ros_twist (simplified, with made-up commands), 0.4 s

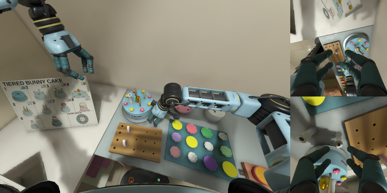R 402 -55 100, 13 22 -97, -87 50 0, 41, tips 19 -29 131, 19 28 131, -19 28 131, -19 -29 131. L 443 232 362, -9 -16 -98, 89 -46 0, 29, tips 19 23 131, 19 -22 131, -19 -22 131, -19 23 131. Base. Camera 132 0 579, 66 -1 -75, -1 -100 0

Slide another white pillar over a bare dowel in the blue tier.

right_twist: {linear: {x: 0.002, y: 0.001, z: -0.052}, angular: {x: 0.00, y: 0.00, z: 0.00}}
right_gripper: {position: 0.031}
right_thumb: {thumb_x: 0.000, thumb_y: 0.016, thumb_z: 0.001}
right_index: {index_x: 0.000, index_y: -0.011, index_z: 0.000}
right_middle: {middle_x: 0.000, middle_y: -0.013, middle_z: 0.000}
right_ring: {ring_x: 0.000, ring_y: 0.012, ring_z: 0.000}
left_twist: {linear: {x: 0.000, y: 0.000, z: 0.000}, angular: {x: 0.00, y: 0.00, z: 0.00}}
left_gripper: {position: 0.029}
left_thumb: {thumb_x: 0.000, thumb_y: 0.000, thumb_z: 0.000}
left_index: {index_x: 0.000, index_y: 0.000, index_z: 0.000}
left_middle: {middle_x: 0.000, middle_y: 0.000, middle_z: 0.000}
left_ring: {ring_x: 0.000, ring_y: 0.000, ring_z: 0.000}
cmd_vel: {linear: {x: 0.000, y: 0.000}, angular: {z: 0.000}}
